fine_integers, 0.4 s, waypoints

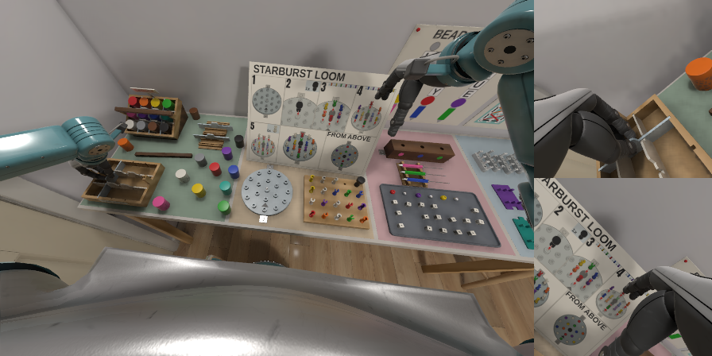R 495 -222 261, 0 0 -100, 100 0 0, 96, tips 15 -12 123, 21 106 124, 4 106 125. L 370 546 47, -2 6 -100, 7 -100 -6, 1, tips 14 -38 125, 22 -53 126, 4 -55 125. Base. Camera 139 7 532, 49 6 -87, 11 -99 0
49470,-22230,26092,-22213,-22216,-7,9600,1506,-1201,12308,2120,10562,12425,406,10632,12533,37040,54556,4718,-30761,-1162,280,89,1411,-3840,12461,2161,-5335,12602,387,-5524,12483,0,0,0

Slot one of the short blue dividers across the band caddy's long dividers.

49490,-22207,26066,-22212,-22216,-4,9600,1500,-1198,12309,2123,10560,12426,403,10630,12534,37015,54554,4647,-30765,-1151,281,1151,1407,-3245,12449,2159,-6030,12590,387,-6066,12474,-5,5,0
